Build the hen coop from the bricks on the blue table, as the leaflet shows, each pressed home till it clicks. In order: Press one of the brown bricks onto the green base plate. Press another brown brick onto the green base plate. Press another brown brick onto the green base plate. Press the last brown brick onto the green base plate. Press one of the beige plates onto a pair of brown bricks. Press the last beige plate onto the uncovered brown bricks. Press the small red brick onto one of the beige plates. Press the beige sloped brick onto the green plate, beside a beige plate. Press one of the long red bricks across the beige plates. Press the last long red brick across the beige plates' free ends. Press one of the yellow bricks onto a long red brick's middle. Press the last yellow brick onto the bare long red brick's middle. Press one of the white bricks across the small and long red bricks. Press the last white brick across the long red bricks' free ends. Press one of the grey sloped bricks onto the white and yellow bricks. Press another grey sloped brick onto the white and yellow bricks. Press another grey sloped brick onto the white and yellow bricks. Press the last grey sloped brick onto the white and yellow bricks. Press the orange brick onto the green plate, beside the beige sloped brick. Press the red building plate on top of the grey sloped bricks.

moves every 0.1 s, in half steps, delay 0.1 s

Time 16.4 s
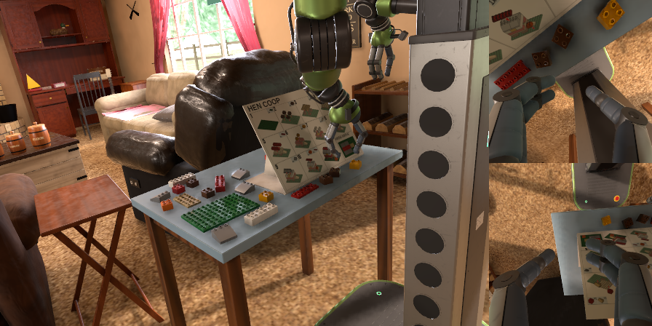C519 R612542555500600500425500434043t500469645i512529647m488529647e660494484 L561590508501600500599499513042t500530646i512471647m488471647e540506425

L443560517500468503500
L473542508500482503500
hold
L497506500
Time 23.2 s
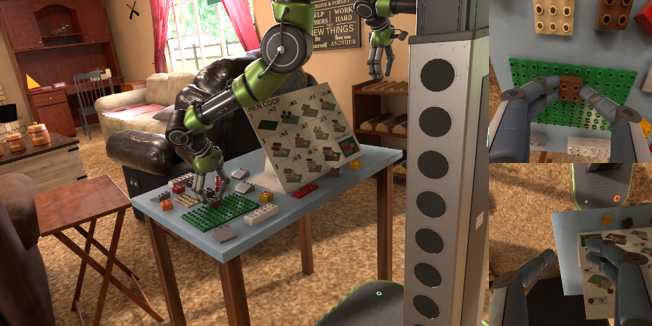C519 R612542556500600500425500434043t500469645i512529647m488529647e660494484 L464606487495600497579505560025t500521644i512479646m488479646e523507453

L501502496
hold
L506502497
hold
L506502500
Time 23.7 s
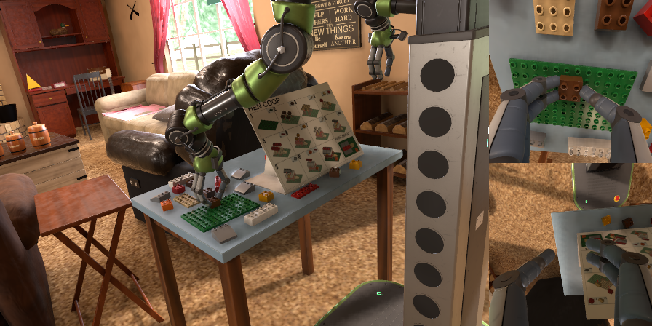C519 R612542556500600500425500434043t500469645i512529647m488529647e660494484 L464606487495600497579505560025t500520644i512479646m488479646e524507453

L504502501
L501504501
L501506499
L503510497
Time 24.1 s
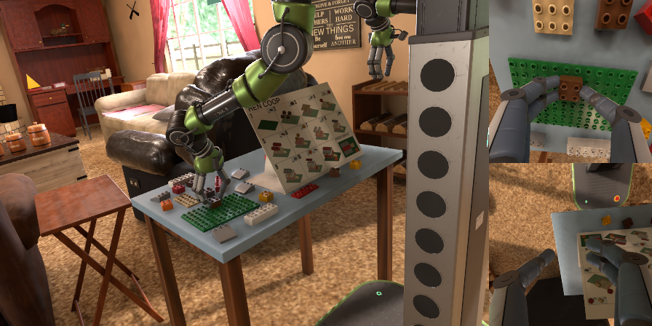C519 R612542555500600500425500434043t500469645i512529647m488529647e660494484 L464606487495600497579505560025t500520644i512479646m488479646e524507453

L506516497
L507520496
L507522496t500473488i500528487m500528487
L508520494
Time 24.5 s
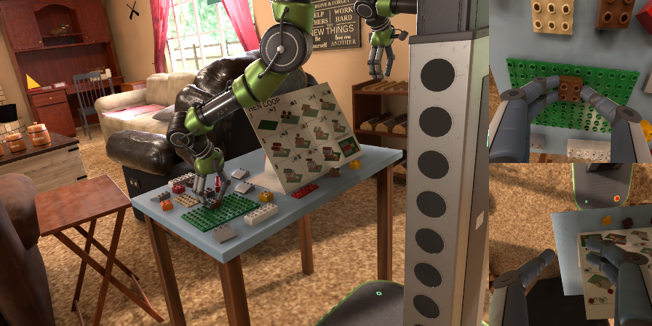C519 R612542556500600500425500434043t500469645i512529647m488529647e660494484 L464607487495600498579506560025t500520644i512479646m488479646e523507453

Lt500470485i500526489m500526489
hold
hold
hold
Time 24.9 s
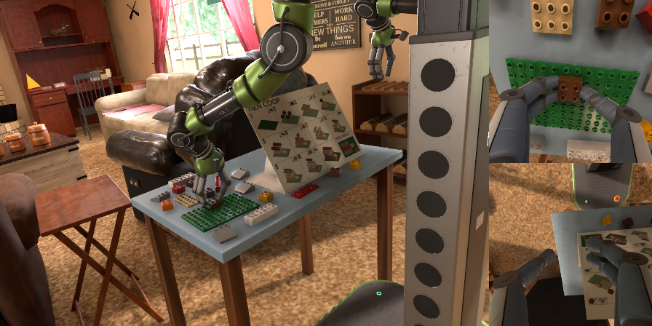C519 R612542556500600500425500434043t500469645i512529647m488529647e660494484 L464607487494600498579506560025t500520643i512478646m488478646e523507453

L504510498500500500500t500473488i500525491m500525491
L501502499t500482493i500517495m500517495
L500502500t500494498i500506499m500506499
L500502500t500501500i500499500m500499500
Lt500501500i500498500m500498500
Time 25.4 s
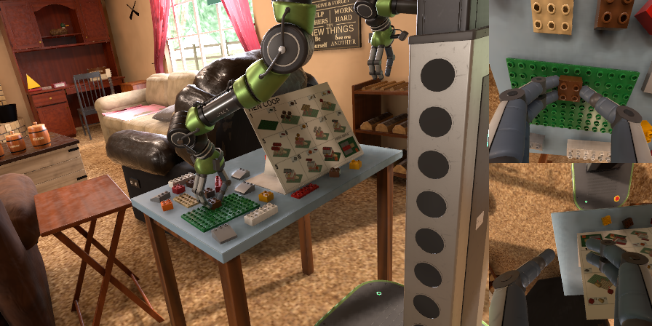C519 R612542556500600500425500434043t500469645i512529647m488529647e660494484 L464607487494600498579506561027t500521644i512477646m488477646e524507453

Lt500501500i500498500m500498500
hold
L501496499501500501500
L501482499
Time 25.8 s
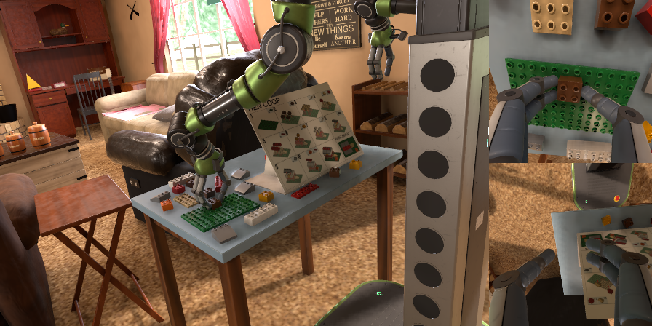C519 R612542556500600500425500434043t500469645i512529647m488529647e660494484 L464608487495600498579506560031t500523644i512475647m488475646e524507453

L504462498t500504500i500496500m500497500
L513440498t500506501m500496500
L530428498499496499500t500506501
L565424501497492497500t500504501i500498500
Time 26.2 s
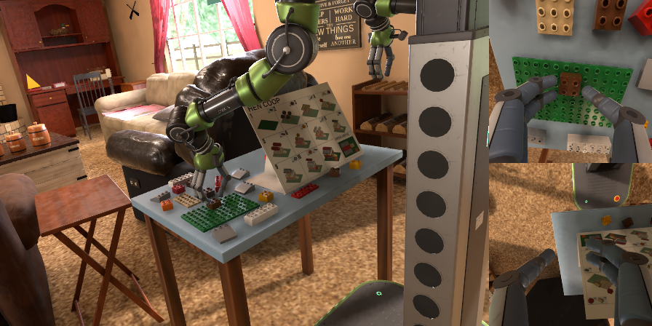C519 R612542556500600500425500434043t500469645i512529647m488529647e660494484 L465601487494600498579506561038t500527644i512472647m488472647e530508451

L602428505498486496500m500499500
L634440515500482497500t500502501
L648452523500480497500
L654466532501478499500
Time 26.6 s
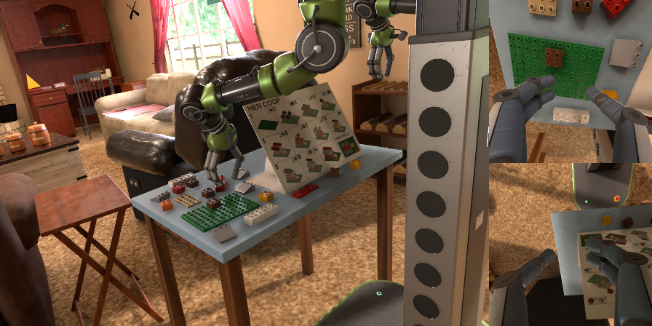C519 R612542556500600500425500434043t500469645i512529647m488529647e660494484 L482589488496600497574505567042t500530645i512471647m488471647e550508442

L653476539503478497500
L651486543503478497500
L649494549503478497500
L646500552503478497500
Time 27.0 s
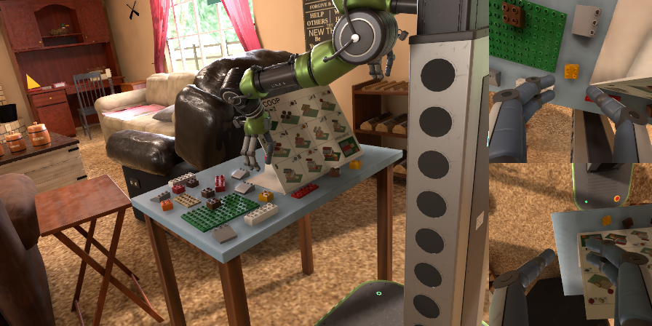C519 R612542556500600500425500434043t500469645i512529647m488529647e660494484 L508585495497600496565505576043t500531646i512471647m488471647e561504427

L642504556504478496500
L636510559506478497500
L632516561506478497500
L627522564506478497500
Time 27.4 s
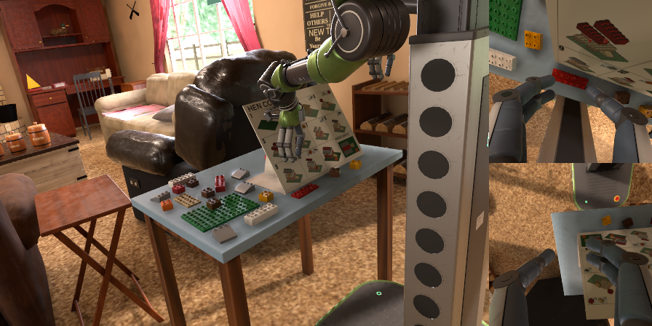C519 R612542555500600500425500434043t500469645i512529647m488529647e660494484 L532585505498600497554504584043t500531646i512471647m488471647e549502414

L621528567506480497500
L614540568506480497500
L604548567506482497500
L580556555503484497500
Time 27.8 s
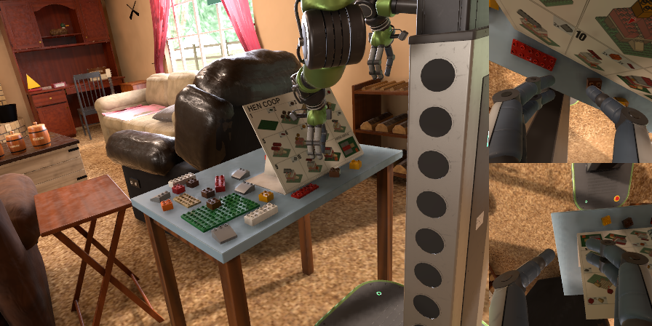C519 R612542555500600500425500434043t500469645i512529647m488529647e660494484 L552591516498600499544502590043t500531646i512471647m488471647e536505422

L551554537503488497500
L525538518
hold
hold
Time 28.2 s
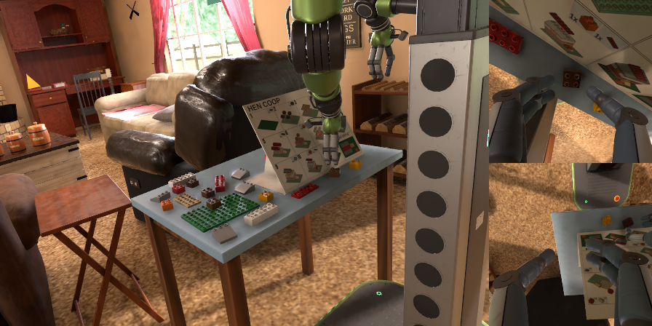C519 R612542556500600500425500434043t500469645i512529647m488529647e660494484 L561599522499600499538501593043t500531646i512471647m488471647e536507430

hold
hold
L500516500
L500530500
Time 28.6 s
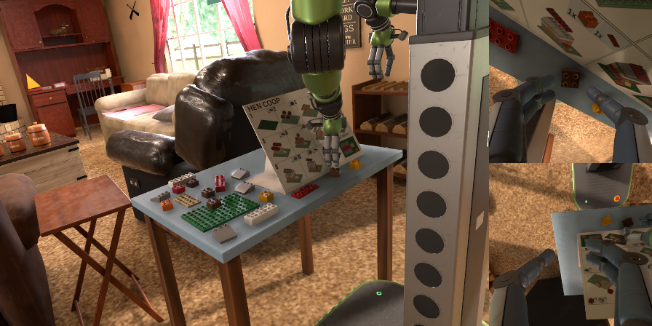C519 R612542555500600500425500434043t500469645i512529647m488529647e660494484 L561599522500600500538500593043t500531646i512471647m488471647e536507430

L499542499
L499540499
L499532499
L500522500
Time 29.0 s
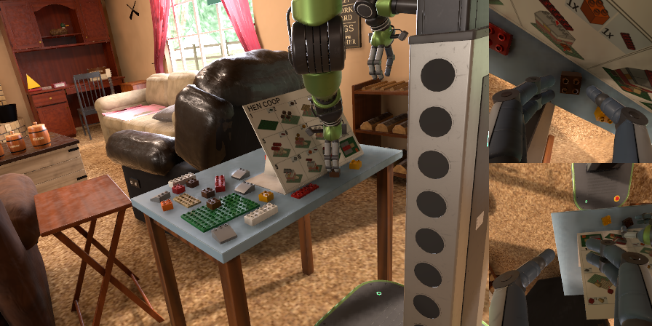C519 R612542556500600500425500434043t500469645i512529647m488529647e660494484 L561606522500600500538500593043t500531646i512471647m488471647e537508433

L500512500
hold
hold
Lt500496500i500504500m500504500
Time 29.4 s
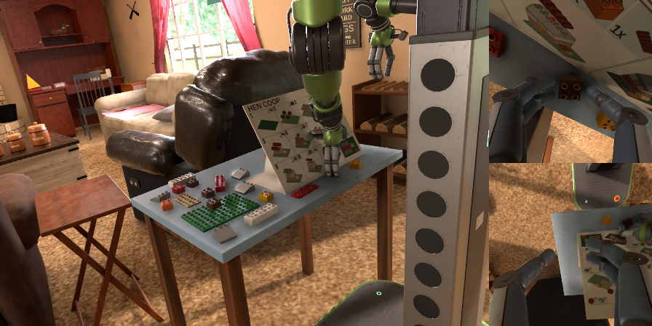C519 R612542556500600500425500434043t500469645i512529647m488529647e660494484 L561608522500600500538500593043t500531646i512471647m488471647e537508434

Lt500488500i500512500m500512500
Lt500488500i500512500m500512500
Lt500497499i500503499m500502499
Lt500487494i500510496m500509496
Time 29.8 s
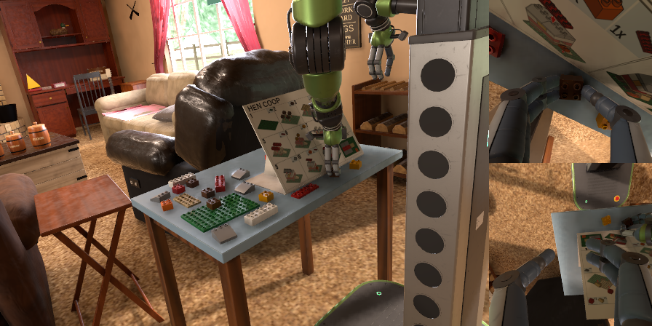C519 R612542556500600500425500434043t500469645i512529647m488529647e660494484 L561608522500600500538500593029t500524646i512478647m488478647e537508434

Lt500475488i500519492m500519492
Lt500468484i500525490m500525490
Lt500470485
Lt500471486i500526490m500526490
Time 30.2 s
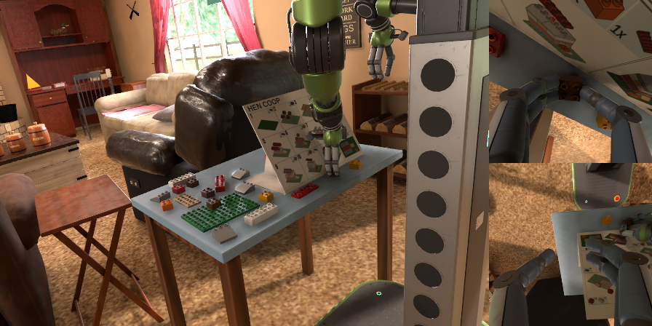C519 R612542556500600500425500434043t500469645i512529647m488529647e660494484 L561608522500600500538500593025t500520644i512478646m488478646e537508434

Li500526489
hold
hold
L500484500
L499466499
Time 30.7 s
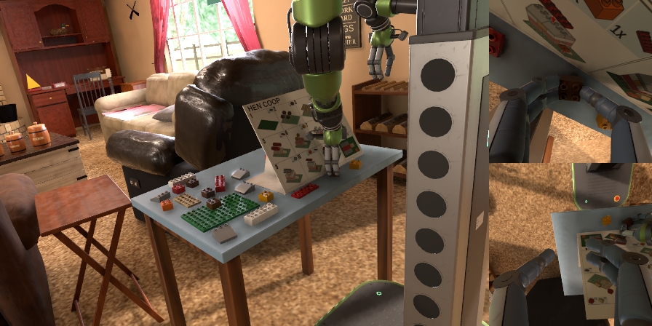C519 R612542556500600500425500434043t500469645i512529647m488529647e660494484 L561608522500600500538500593025t500520644i512478646m488478646e537508434

L494446495
L487436488499502499500
L471436475497504500500
L452444461497508500500
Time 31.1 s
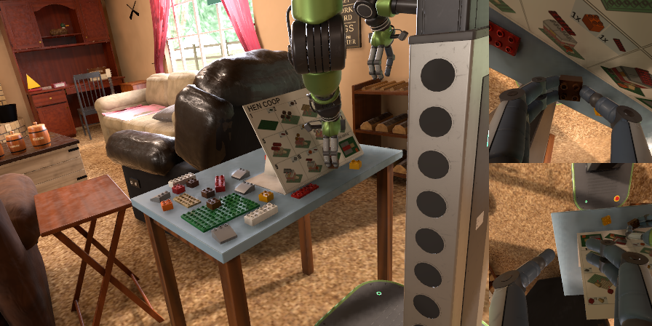C519 R612542556500600500425500434043t500469645i512529647m488529647e660494484 L559598521500600500538500592025t500520644i512478646m488478646e536507428

L438458453497510500500
L433468451496512499500
L432476453496512499500
L431480454497514500500
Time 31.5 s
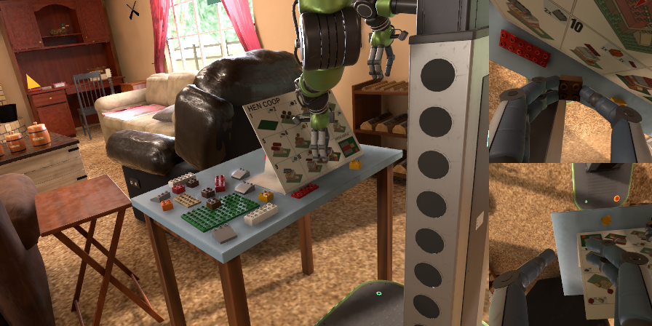C519 R612542555500600500425500434043t500469645i512529647m488529647e660494484 L548591512501600497544502590025t500520644i512478646m488479646e540504418

L426486453497514500500
L425488454497514500500
L419490455497514500500
L418492453497516500500
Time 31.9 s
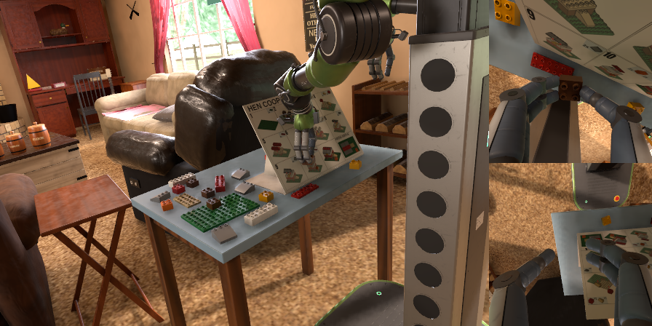C519 R612542555500600500425500434043t500469645i512529647m488529647e660494484 L535589504501600496552503586025t500520644i512478646m488479646e551502415

L412494453497516500500
L408496452496516502500
L402500452496518502500
L399504450496520502500t500472487m500526489
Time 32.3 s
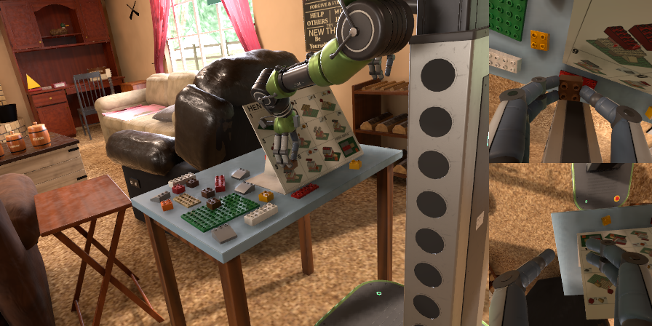C519 R612542555500600500425500434043t500469645i512529647m488529647e660494484 L519588496501600495560504580025t500520644i512478646m488479646e561503423

L394506450496520502500
L391510447494520500500
L388512447494520500500
L386516446496520502500
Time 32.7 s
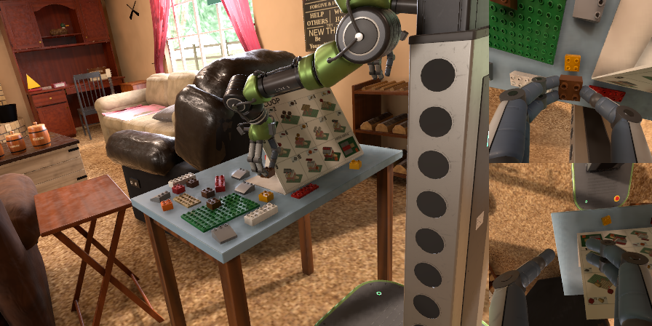C519 R612542556500600500425500434043t500469645i512529647m488529647e660494484 L501589487500600494569504572025t500521644i512478646m488479646e559506436

L388522444497520503500
L389530446497520503500
L398542448500520503500
L409552456502516504500
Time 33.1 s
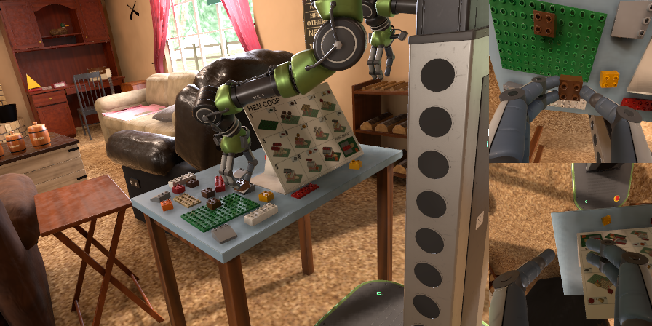C519 R612542556500600500425500434043t500469645i512529647m488529647e660494484 L482594478499600494577505564025t500521644i512478646m488479646e546509445

L438556470503512506500
L467550483
L490534493
hold
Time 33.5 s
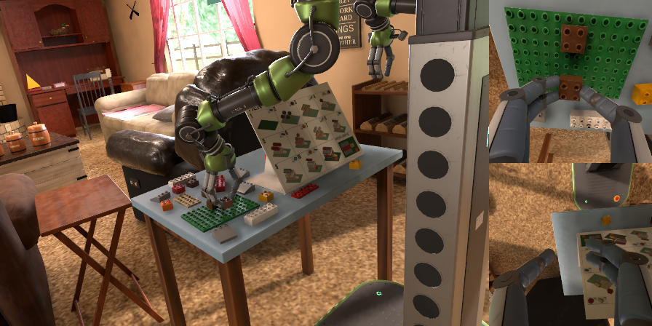C519 R612542556500600500425500434043t500469645i512529647m488529647e660494484 L474603474496600496580505560025t500521644i512478646m488479646e537509448

hold
hold
hold
L501506499503498500500
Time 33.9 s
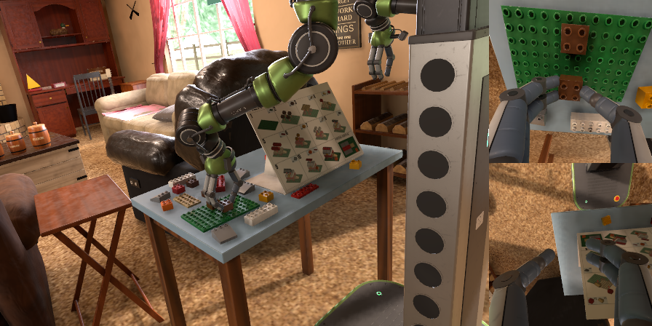C519 R612542556500600500425500434043t500469645i512529647m488529647e660494484 L474604474496600496580506560025t500521644i512478646m488479646e537509448

L500512497
L500514497
L501512499
L501506499
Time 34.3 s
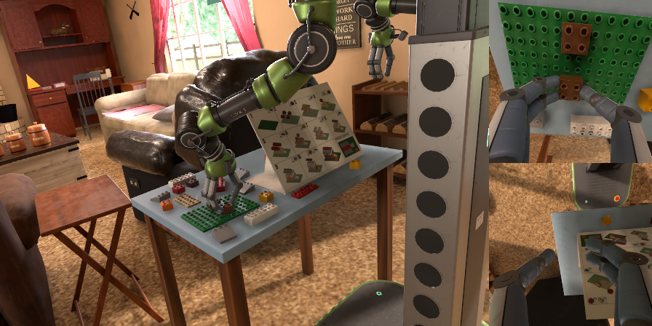C519 R612542556500600500425500434043t500469645i512529647m488529647e660494484 L474606474496600497580505560025t500521644i512478646m488479646e536509448

L503502497
hold
L504500498
L503502503t500473488
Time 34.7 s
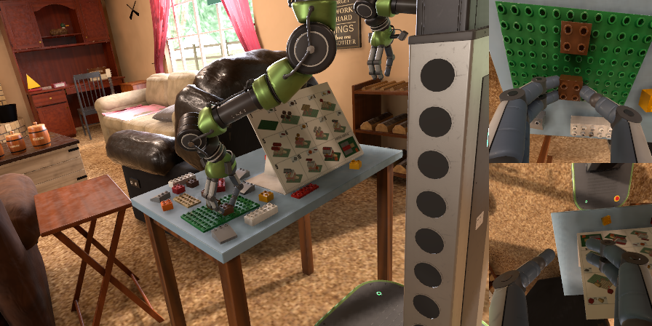C519 R612542556500600500425500434043t500469645i512529647m488529647e660494484 L474606473496600497580505560025t500521644i512478646m488479646e536509448

hold
L499502504
hold
L497502500
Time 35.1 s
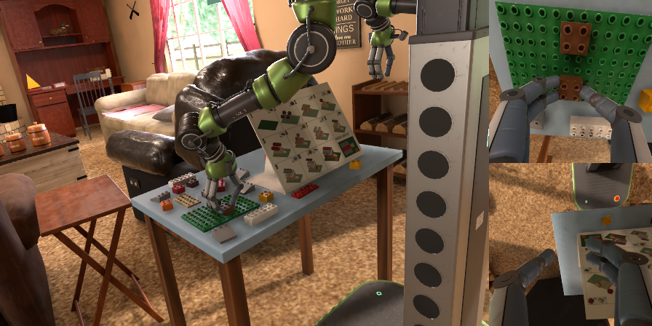C519 R612542555500600500425500434043t500469645i512529647m488529647e660494484 L474606474496600497580505560025t500521644i512478646m488479646e536509448

hold
L499504499
L501506499
L503510497
L506516497
L506520497
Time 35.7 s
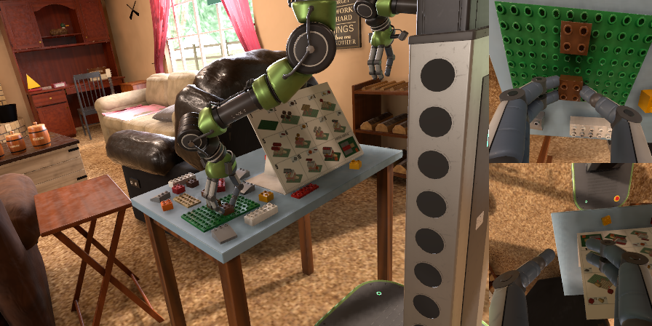C519 R612542556500600500425500434043t500469645i512529647m488529647e660494484 L474607474496600497580505560025t500521644i512479646m488479646e536509448

L506522497
L507520496
Lt500471485i500525490m500525490
hold
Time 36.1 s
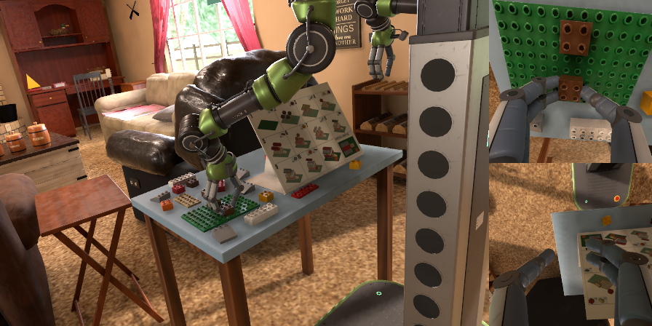C519 R612542556500600500425500434043t500469645i512529647m488529647e660494484 L474607474495600497580505560025t500520644i512479646m488479646e535509448

hold
L504510498500500500500t500474488i500523491m500523491
L501502499t500481493i500516495m500516495
L500502500t500494498i500506499m500506499
L500502500501498499500t500501500i500499500m500499500
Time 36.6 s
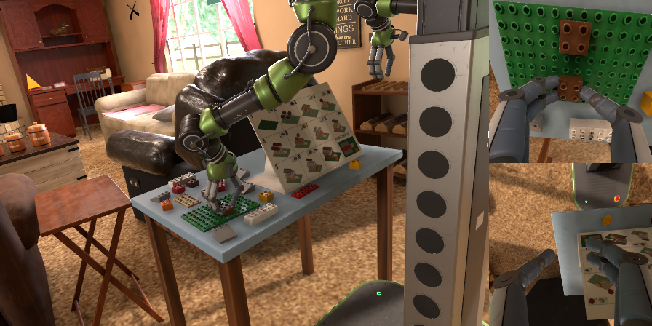C519 R612542556500600500425500434043t500469645i512529647m488529647e660494484 L474607474495600497580506560026t500520643i512478646m488478646e536509448

Lt500502500i500498500m500498500
hold
hold
L500496500
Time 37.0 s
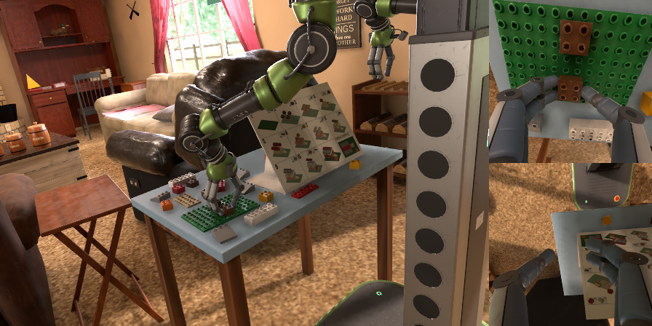C519 R612542556500600500425500434043t500469645i512529647m488529647e660494484 L474608474495600498579505561031t500523643i512475646m488476646e536509448

L501482499
L503464500500502500500t500503500i500497500m500498500
L507448504500514500500
L513442512500530500500t500503500i500497500m500497500
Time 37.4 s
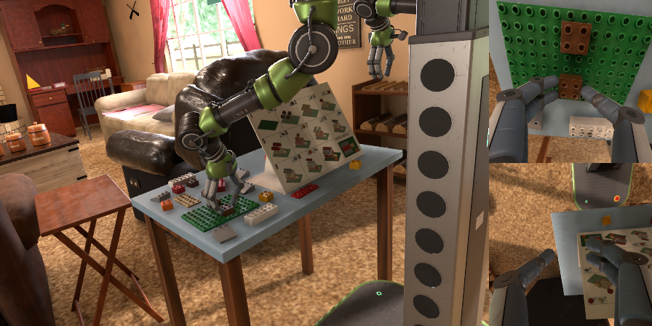C519 R612542556500600500425500434043t500469645i512529647m488529647e660494484 L474604474495600498579505561033t500524643i512474646m488475646e539509448

L528450529501554499500t500503501i500498500m500497500
L544464544501574496500t500504501i500498500
L556480558501586496500t500503502
L563492562500586497500t500503501m500499500
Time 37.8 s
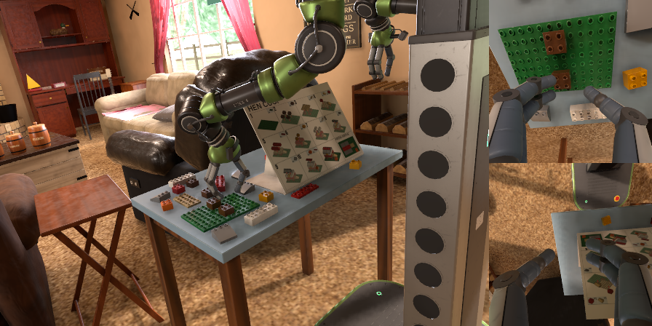C519 R612542555500600500425500434043t500469645i512529647m488529647e660494484 L479596479496600500595504531040t500528644i512472646m488472646e541509447

L559496557500570497500
L548496545500550497500
L529496527500526497500
hold
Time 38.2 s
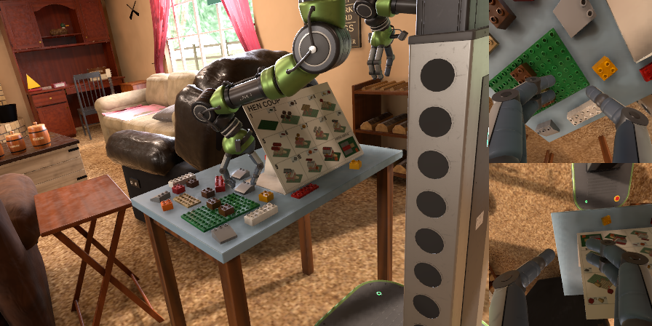C519 R612542556500600500425500434043t500469645i512529647m488529647e660494484 L489595489497600501600503492042t500531645i512471646m488471646e541509446

hold
hold
B501501500
B507507500
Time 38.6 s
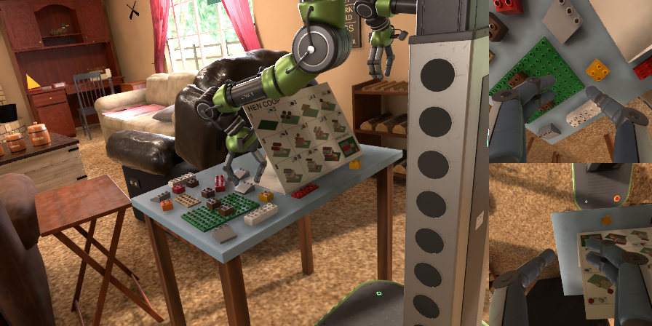C519 R612542556500600500425500434043t500469645i512529647m488529647e659494484 L490595490498600501599502489043t500531645i512471646m488471646e541509447

B518517500
B528526500
B531529500
B528526501
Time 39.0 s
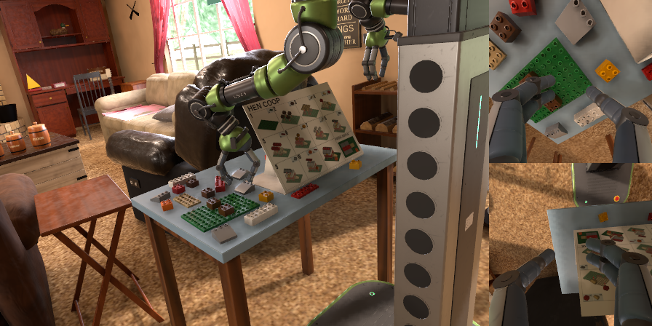C519 R602542556500600500425499434043t500469645i512529647m488529647e646494486 L480594490497600501599503489043t500531645i512471646m488471646e527509448

B518516501
hold
B499500499
B499500499
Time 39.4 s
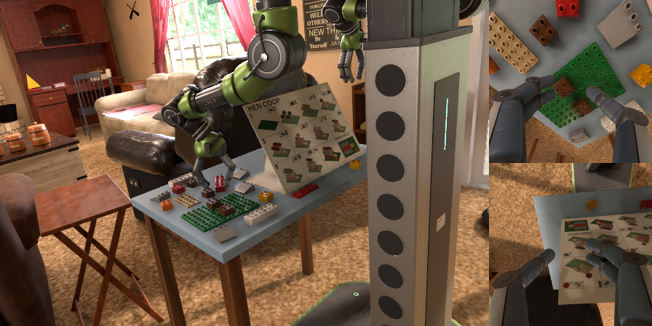C519 R590542558501600499425501434043t500469645i512529647m488529647e640493485 L468596492499600501599501490043t500531645i512471646m488471646e522509448

B501501500
B503502501
B504504500
B505505500
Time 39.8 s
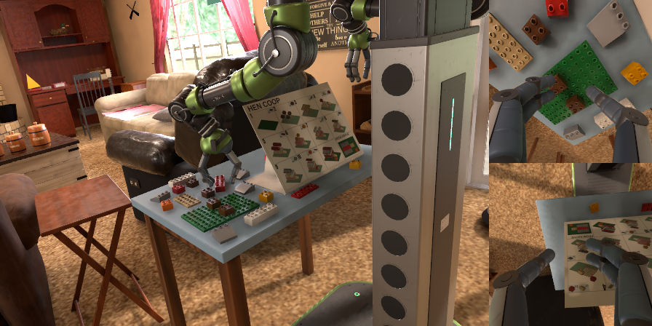C519 R592542558500600500425500434043t500469645i512529647m488529647e639494486 L470595491497600501599503490043t500531645i512471646m488471646e520509449

B505505500
B505505500
L507496498 B505505500
B506505500
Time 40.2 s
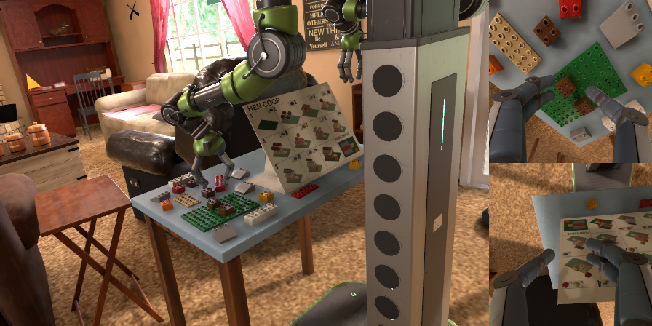C519 R588542558500600500425500434043t500469645i512529647m488529647e636494486 L466595492498600501599502490043t500531645i512471646m488471646e517509449

B507506500
B507507500
B508507500
B508507500
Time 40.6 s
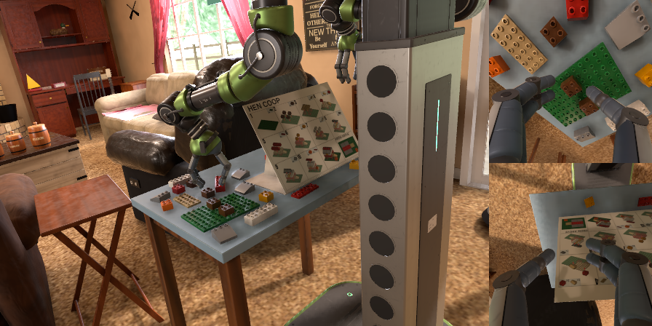C519 R585542558500600500425500434043t500469645i512529647m488529647e632494487 L463595492498600501599502490043t500531645i512471646m488471646e513509449

B508508500
B508508500
B508507500
B508507500
